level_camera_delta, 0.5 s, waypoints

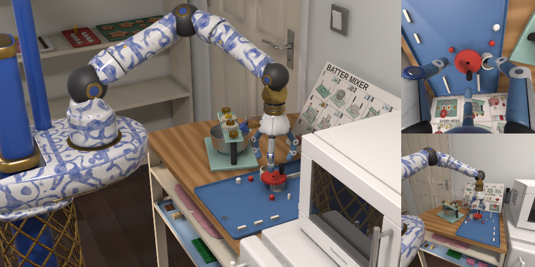R 173 849 1489, -1 100 -2, 22 2 97, 83, tips 0 -49 147, 43 25 147, -43 25 147. Base. Camera 1753, -2 45 89, 100 4 0

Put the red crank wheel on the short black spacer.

R502551501500500500501t500500500i500500500m501500500 B500500500
